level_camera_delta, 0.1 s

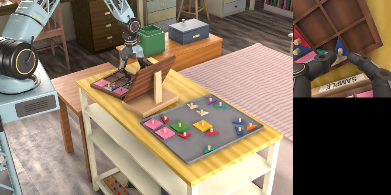R -104 917 1769, 1 100 1, 96 -1 28, 20, tips 0 -23 176, 30 126 156, 0 20 178, -30 126 156. Base. Camera 983, -2 51 86, 100 4 0

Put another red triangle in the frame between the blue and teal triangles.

R518483500500500500499t500500500i500502498m500500500r500502497 B500500500
